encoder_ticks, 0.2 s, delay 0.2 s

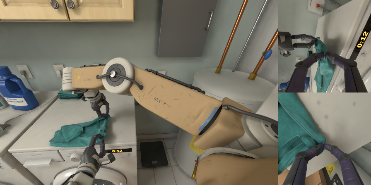R joints 107 -6 -143 40 -72 33 -164, 558 -267 67, 13 -31 -94, 46 -82 33, 0, tips 0 -9 147, 0 6 148. L joints 47 0 -90 94 26 -48 57, 431 -165 58, 70 -65 -30, -41 -3 -91, 0, tips 0 10 144, 0 -6 143. Torso joints 457. Base. Head -45 31. Camera 90 -63 499, 60 -60 -52, -70 -71 0
3267,1975,416,2501,1225,2423,183,0,0,-9,147,0,6,148,2581,2045,1027,3115,2339,1497,2699,0,0,10,144,0,-6,143,457,0,0,2048,1540,2406

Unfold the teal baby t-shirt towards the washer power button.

3273,2060,507,2612,1242,2310,254,0,0,15,135,0,-25,128,2590,2040,990,3097,2361,1508,2657,0,0,-5,137,0,14,132,457,0,0,2048,1540,2406
